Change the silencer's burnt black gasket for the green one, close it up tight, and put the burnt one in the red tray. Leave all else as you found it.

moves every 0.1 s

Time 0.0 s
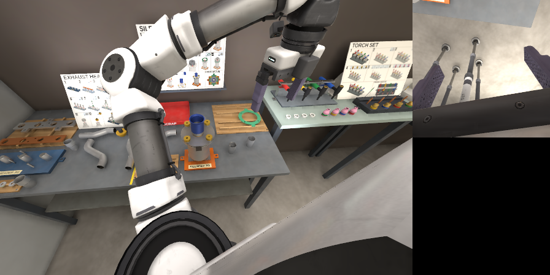C549 R552557328501600500590500543110e470537320 E475549

hold
B500499499
B499495497
B498491495
B498486492
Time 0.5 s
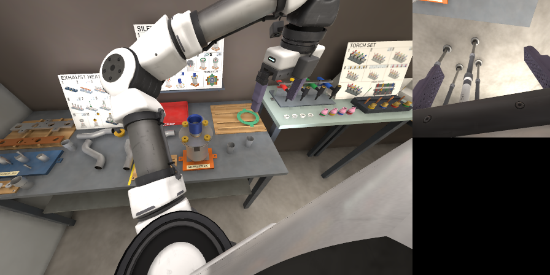C549 R552557328501600500590499543110e470537320 E475549

B497481489
B496477487
B496473485
B495469483
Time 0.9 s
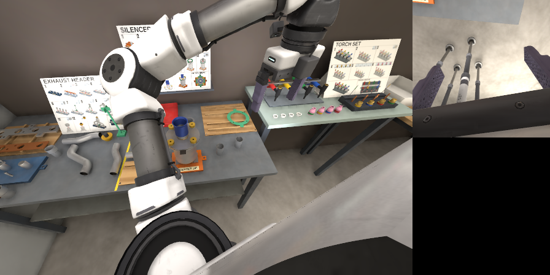C549 R552557328501600500590500543110e470537320 E475549

B494466480
B494463479
B493461477
B493459476
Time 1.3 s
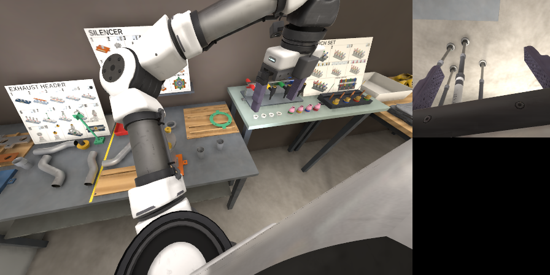C549 R552557328501600500590500543110e470537320 E475549

B492457475
B493456475
B492456475
B492456475
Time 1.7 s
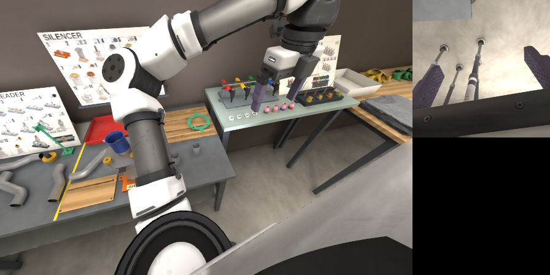C549 R552557328501600500590500543110e470537320 E475549

B492456475
B493457475
B493459476
B493461478
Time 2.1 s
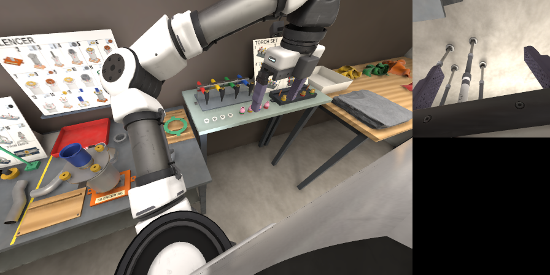C549 R552557328500600500590500543110e473537321 E475549

B494463479
B495466481
B495470483
B495474485
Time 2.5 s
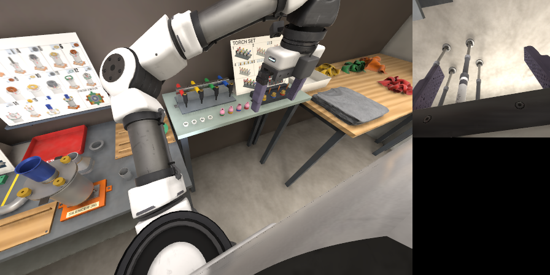C549 R552557328500600500590500543110e470537320 E475549

B496477487
B497481489
B498486492
B499491495
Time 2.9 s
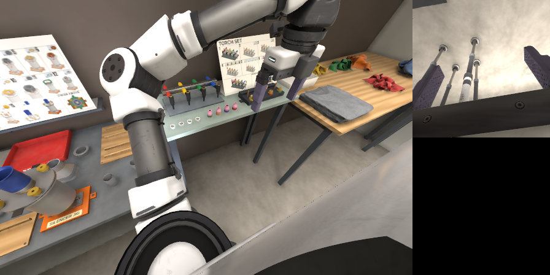C549 R552557328500600500590500543110e471537320 E475549

B499496497
hold
hold
hold
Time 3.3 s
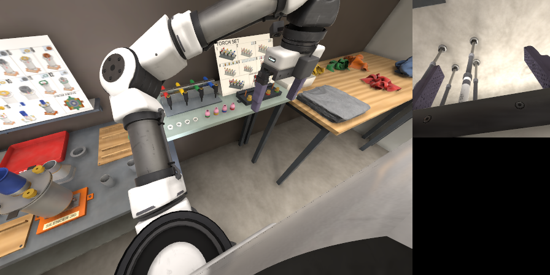C549 R552557328501600500590500543110e470537320 E475549

hold
hold
hold
R486502499500500500460
R470503498500499500460
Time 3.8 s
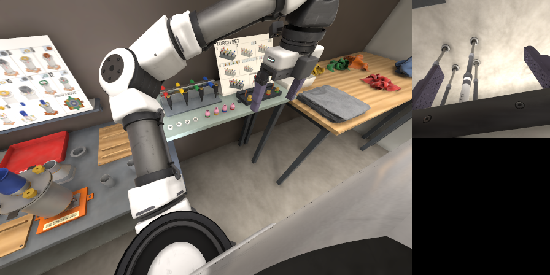C549 R551557328501600500590500543110e468538320 E475549

R455504496500499500460
R447505495500499500500e451504473
R444507495500499501500e448502465
R444506495500498501460e451500459
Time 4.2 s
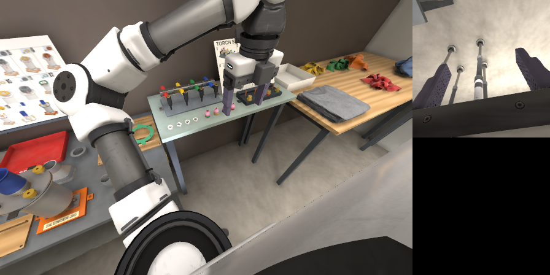C549 R529560326501600501590499544081e449541310 E475549

R444506495499498500460e454500454
R444506495499499500468e457500450
R444506495500499501500e462501448
R444506495500498501500e467501446
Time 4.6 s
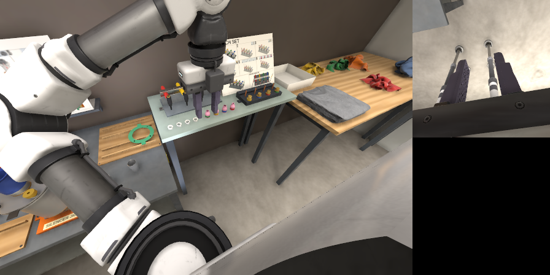C549 R508562324501600500589499546035e430542289 E475549

R444506494e472503445
R444506492e477502443
R445506490500499500500e482501442
R446506488500498500500e486502443
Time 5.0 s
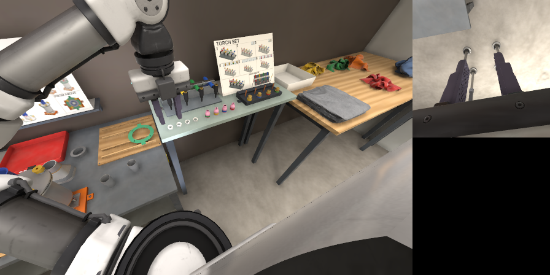C549 R484565321501600500588499547035e420543265 E475549

R446507485e491503443
R446507483499498501500e497499443
R447506482e501499446
R448505482e504499449
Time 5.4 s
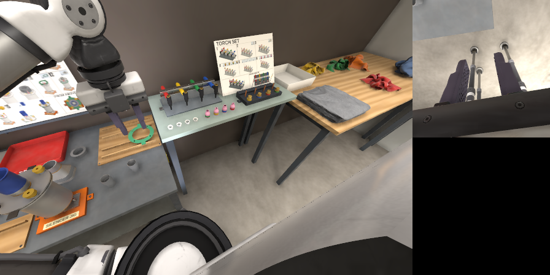C549 R458568314500600500587500550035e417544241 E475549

R447506482500499500500e504504455
R447506481500498500500e507501459
R447506481e506505465
R448506481500499501500e508502470
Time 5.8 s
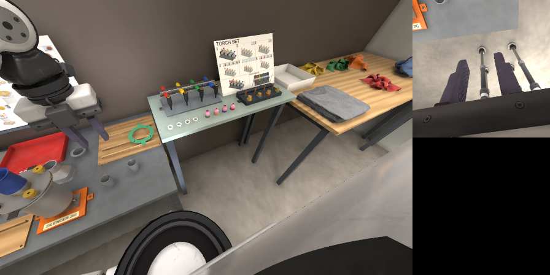C549 R436571306501600500586499551035e420545223 E475549

R447507481500499501500e509501474
R447506481500498501500e506504479
R447506481e501510486
R447506482500499500500e499512490
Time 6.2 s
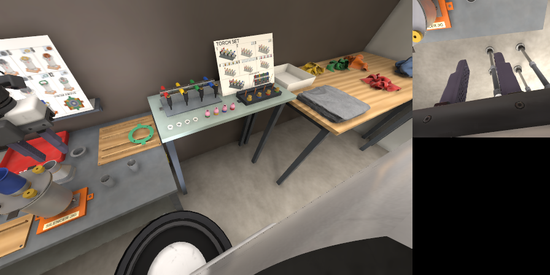C549 R413573298501600500585499553035e422548214 E475549

R448507482500498500500
R448507482e502502494
R447506482e504493497
R449505482500499501500e501496501
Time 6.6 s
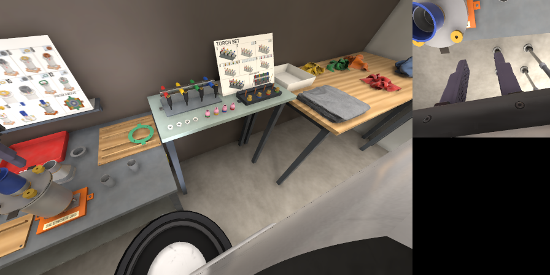C549 R393576291501600500584499555035e422549211 E475549

R458505486
R470504490500499501500
R484502496
hold
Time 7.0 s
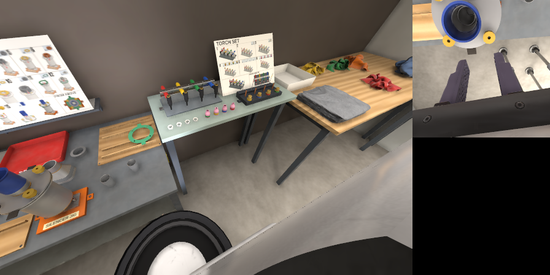C549 R377578285501600500583499556035e421550213 E475549

hold
hold
hold
hold
E508500
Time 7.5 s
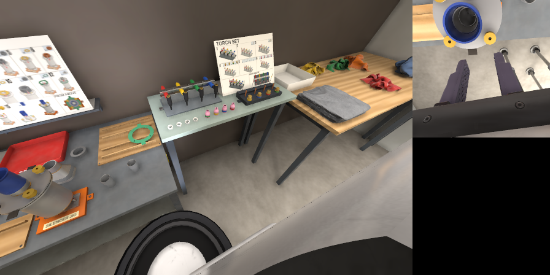C549 R377578286500600500583500556035e421550213 E475549

E532500
E565500
E595500
E611500
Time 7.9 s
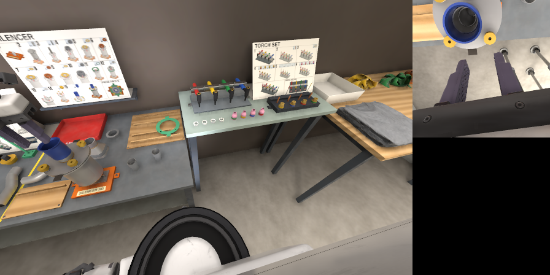C549 R392578312500600500593500537035e420550231 E487549

E608500
E586500
E552500
hold
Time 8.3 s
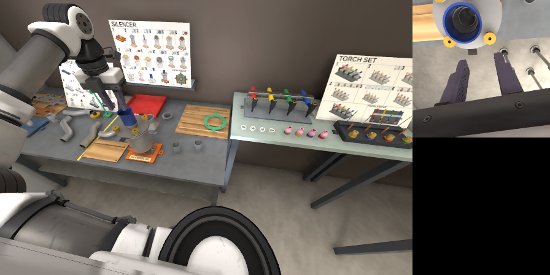C549 R434578351500600500600500497035e427550266 E510549

hold
hold
hold
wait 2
R507510498
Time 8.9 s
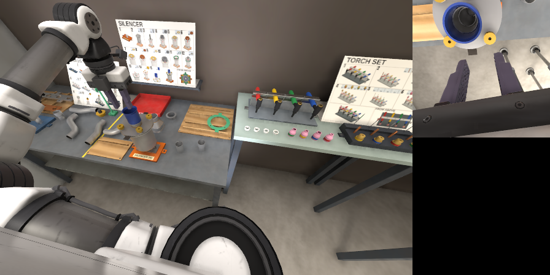C549 R436578352500600500600500495035e428550267 E511549

R513523496500499500500
R512536497
R508544498
R504544499
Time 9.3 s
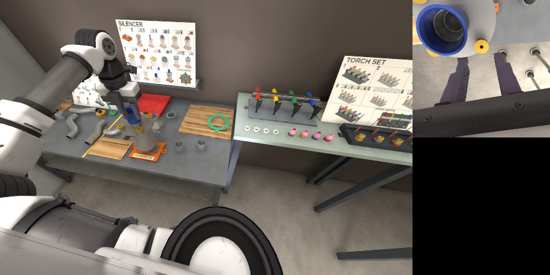C549 R440591351500600500600500496035e425557265 E511549

R501538499
R500528500
R500519500
R500509500
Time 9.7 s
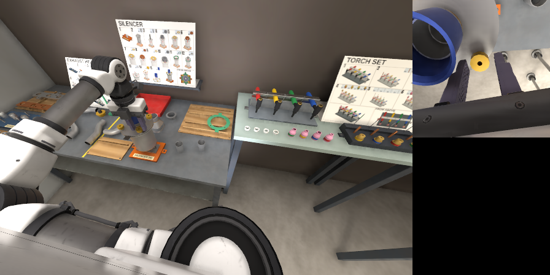C549 R440604351500600500600500496035e423563264 E511549

hold
R500500500
R500500500500500500465
hold
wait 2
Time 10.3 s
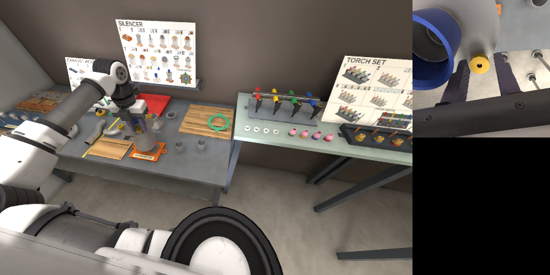C549 R440605351500600500600500496034e423564264 E511549

hold
hold
hold
hold
R501500500500488500500
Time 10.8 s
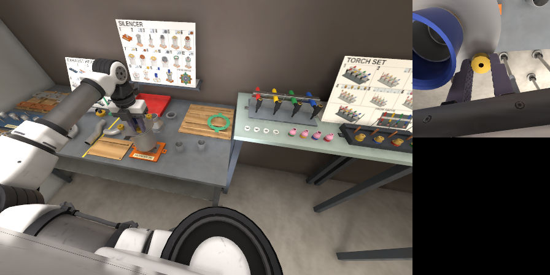C549 R440605351500600500600500498024e423564263 E511549

R501500500500474500500
R501500500500459500500
R501500500500447500500
R501500500500441500500e503485497
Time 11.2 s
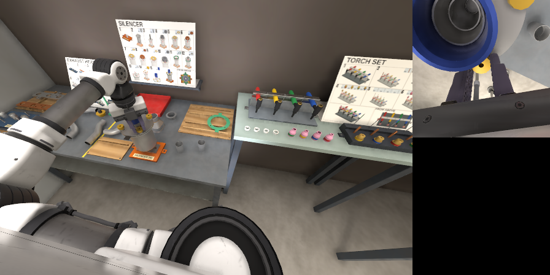C549 R440605351500600500581500558024e424561263 E511549

R500500500500440500500
R500500500500441500500
R500500499500441500500
R500500499500441500500
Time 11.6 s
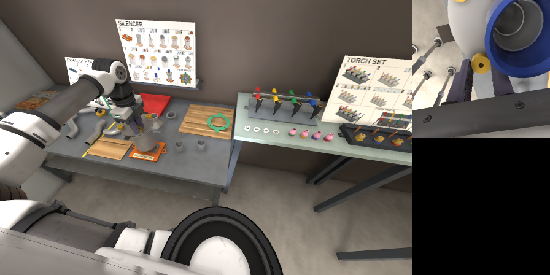C549 R440605351500600500508500600024e425555262 E511549

R500500499500440500500
R500500499500440501500
R500500499500441501500
R500500499500441500500e500498499
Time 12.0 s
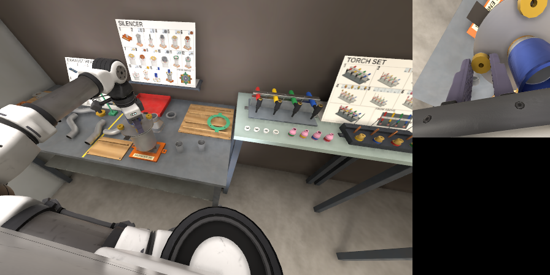C549 R440605351500600500429500571024e427549261 E511549

R500500499500441500500
R500500499500441500500e499502500
R500500499500441501500e500501500
R500500499500441501500e501498499
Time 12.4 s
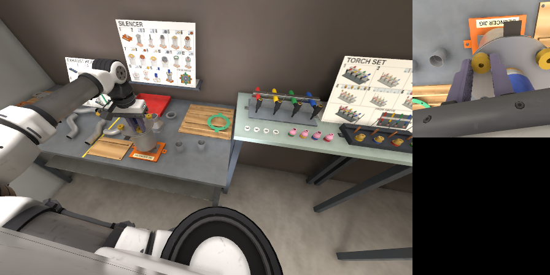C549 R440605351500600500400500492024e427550261 E511549

R500500499500441500500e499502500
R501500498500440500500
R501500499499442500500e500500500
R501500499499453500500e498507501
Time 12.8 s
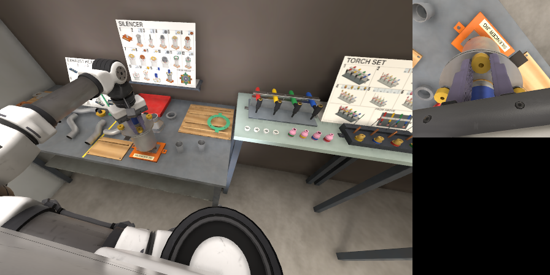C549 R440605351500600500440500420024e427549261 E511549

R501500499499466500511
R501500499500481500500
hold
hold
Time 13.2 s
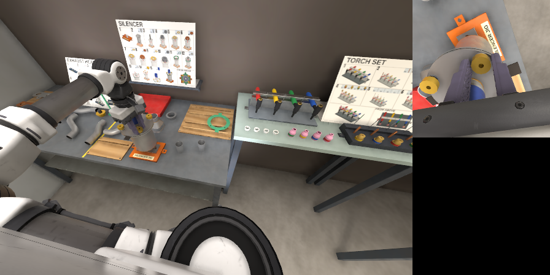C549 R440605351500600501460500408034e427550261 E511549

hold
hold
R500499500499502500500
R500495499500512500500
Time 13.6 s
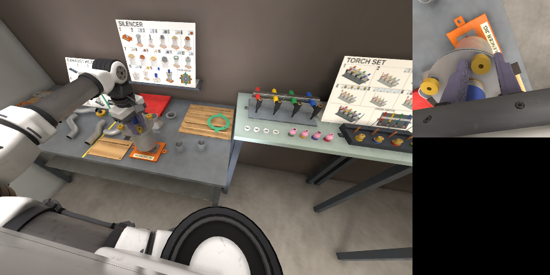C549 R440604351500600500457500410035e427550261 E511549

R501491498500525500500
R502491496500541500500
R503494496500553500500
R502498498500558500500
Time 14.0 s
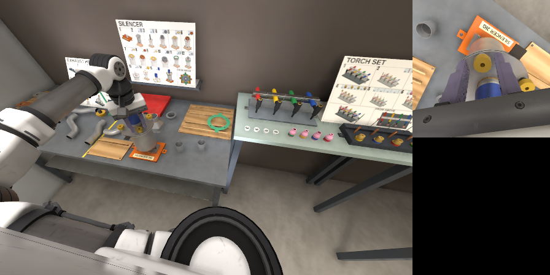C549 R441601349500600500412500453035e426552261 E511549

R500500500500559500500
R500500500499559500500
R500500500499559500500
R500500500500559500500
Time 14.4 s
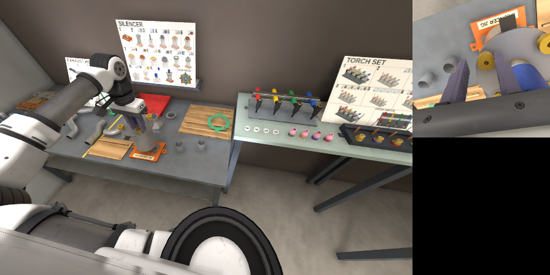C549 R441601349500600500403500526035e424558262 E511549

R500500500500559499500e499503499
R500500500500559500500e500500500
R500500500500559500500
R500500500499559500500e500502501
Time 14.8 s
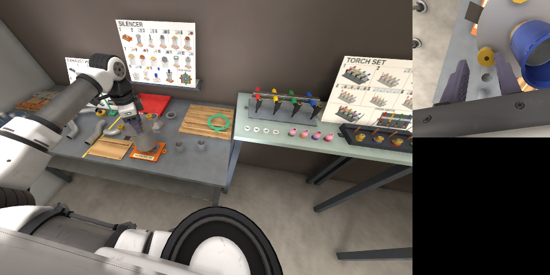C549 R441601349500600500457500590035e424560262 E511549

R500500500499559500500e501495499
R500500500500559500500
R500500500500559500500e499503499
R500501500500560500500e501496500
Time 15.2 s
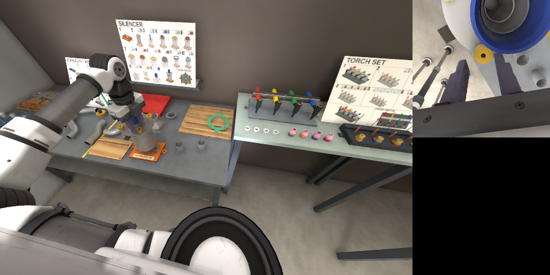C549 R441601349500600500551500586035e424560262 E511549

R500500501499560500500
R499501502499559500500
R498504503500557499500
R498508503500547500500
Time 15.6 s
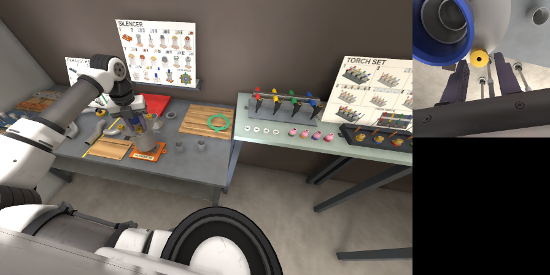C549 R440603350500600500598500520035e424562263 E511549

R498509503500534500465
R499506502500519500500
hold
hold
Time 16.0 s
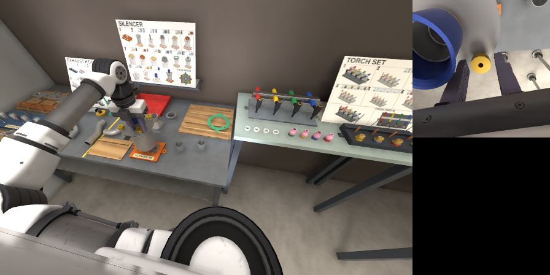C549 R440605351500600500600500496035e423565264 E511549

R500500500
hold
hold
hold
R501500500500488500500
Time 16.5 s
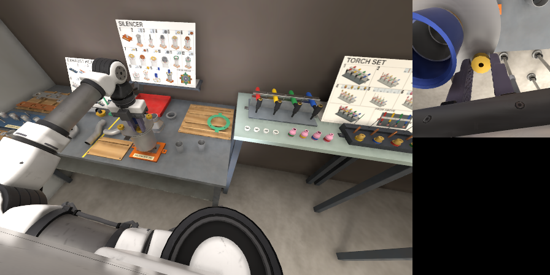C549 R440605351500600500600500498024e423565264 E511549

R501500500500474500500
R500500500500459500500
R500500500500447500500e502488498
R500500500500442500500
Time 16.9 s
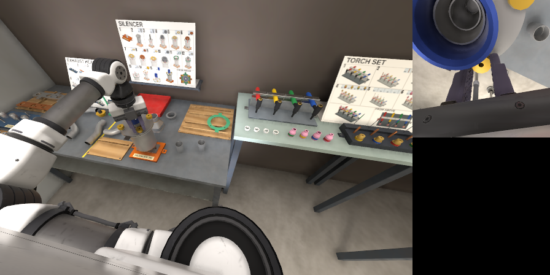C549 R440605351500600500587500550024e424562263 E511549

R500500500500441500500
R500500500500441500500
R500500500500441500500
R500501499500441500500
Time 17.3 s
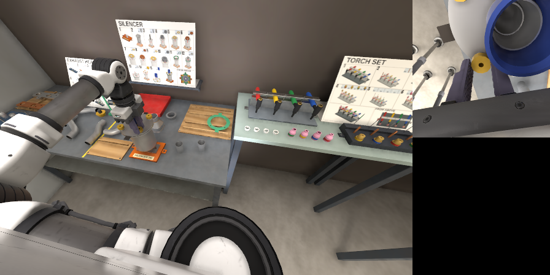C549 R440604351500600500508500600024e425557262 E511549

R500501499500440501500
R500501499500440501500
R500501499500441500500
R500501499500441500500e506482498
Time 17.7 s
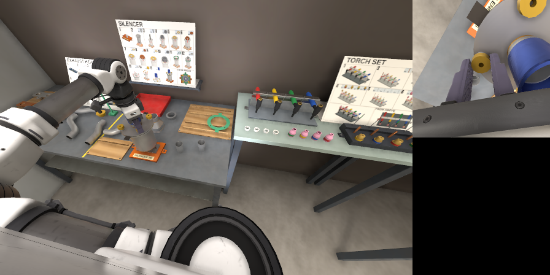C549 R440604351500600500437500578024e426551262 E511549

R500501499500441500500e502494499
R500501499500441500500e500499499
R500501498500441500500e499503500
R500500498500441500500e499503500
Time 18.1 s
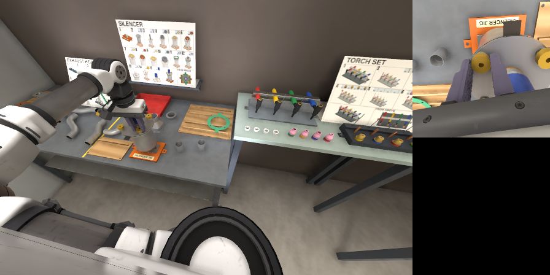C549 R440604351500600501400500492024e427549261 E511549

R500501498499441500500
R501500499499440500500e499502501
R501500499499442500500
R501501498499453500500
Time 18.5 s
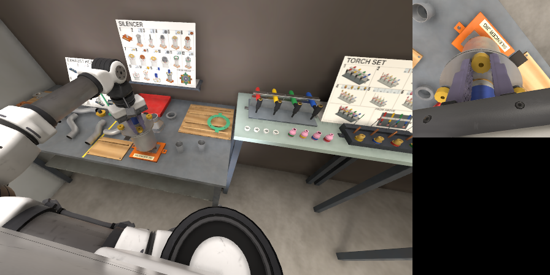C549 R440604351500600500440501420024e427550261 E511549

R501501498499466500510
R501501499499482500500
R501501499499494500500
hold
